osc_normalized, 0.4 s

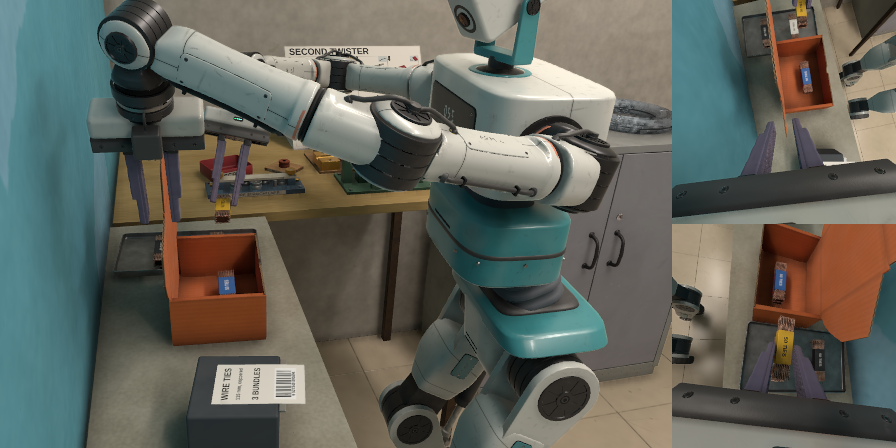R 520 -162 120, 21 45 -87, 98 -7 20, 28. L 609 179 250, 0 -33 -94, -100 -1 1, 29. Base. Camera 532 988 610, -18 -89 -43, -98 18 4

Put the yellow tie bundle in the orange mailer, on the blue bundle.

[-0.004, 0.574, 0.018, -0.001, 0.060, 0.062, 1.00, 0.000, 0.000, 0.000, 0.000, 0.000, 0.000, 0.55, 0.000, 0.000, 0.000]
